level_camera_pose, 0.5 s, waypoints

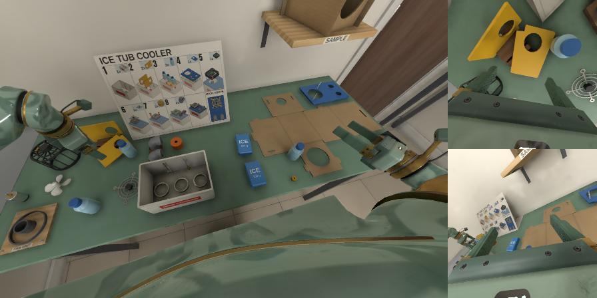R 341 322 262, -54 7 84, 79 37 48, 110. L -454 432 275, -14 98 16, 74 21 -64, 101. Base. Camera 517, 0 85 52, 100 0 0
R585581316446507584579537548110 L387608319486598516574521436101 B500500500

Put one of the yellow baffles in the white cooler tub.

L386615319491598519575519436094
